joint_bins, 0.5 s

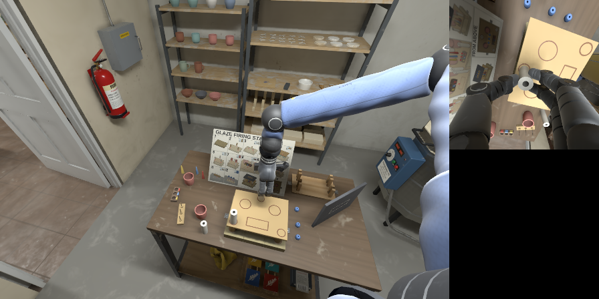R joints 100 52 -124 120 -65 -7 -10, 604 -322 181, -2 -1 -100, -96 27 2, 14, tips 0 -20 176, 15 17 178, -15 16 178. Torso joints 908. Base. Camera 137 -29 909, 71 -18 -68, -25 -97 0

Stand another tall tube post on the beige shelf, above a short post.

125 127 128 127 130 126 127 0 128 128 128 128 128 128 128 128 128 128 128 128 128
